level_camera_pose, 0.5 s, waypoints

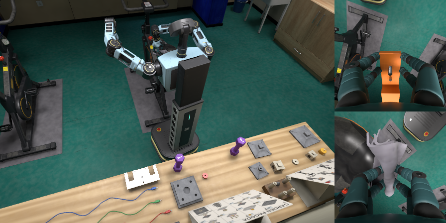R -33 1046 1506, 12 98 13, -43 17 -88, 6, tips 17 -13 130, 19 10 130, -19 9 131, -19 -13 130. L -396 983 1448, 1 100 0, -82 1 -57, 38, tips 19 27 130, 19 -27 131, -19 -27 131, -19 28 131. Base. Camera 1206, 3 78 62, 100 -4 0
R492761626512598513457517412006t500500500i500500500m500500500r500500500 L401746612501600500418501443038t500500500i500500500m500500500r500500500 B500500500

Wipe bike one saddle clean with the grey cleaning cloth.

R481764646515596525459529414000t501524487i500468479m500467477r500534478 L401745612500600501418501443024t500482495i500533486m500533486r500465485
